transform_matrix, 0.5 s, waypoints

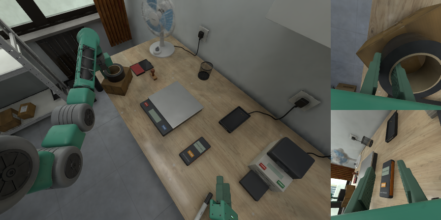R 432 -59 339, 75 58 -31, 26 -69 -67, 45. L 283 730 318, 0 0 -100, 100 0 0, 21. Base. Head 55 60. Camera 238 55 917, 29 41 -87, 82 -57 0
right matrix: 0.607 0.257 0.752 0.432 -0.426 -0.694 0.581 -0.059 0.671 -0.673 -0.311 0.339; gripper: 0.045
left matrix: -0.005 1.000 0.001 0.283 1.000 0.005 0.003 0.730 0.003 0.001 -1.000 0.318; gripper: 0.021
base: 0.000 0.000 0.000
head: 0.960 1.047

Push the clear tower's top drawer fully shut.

right matrix: 0.607 0.257 0.752 0.432 -0.426 -0.694 0.581 -0.059 0.671 -0.673 -0.311 0.340
left matrix: -0.004 1.000 0.003 0.283 1.000 0.004 0.001 0.730 0.001 0.003 -1.000 0.320; gripper: 0.049
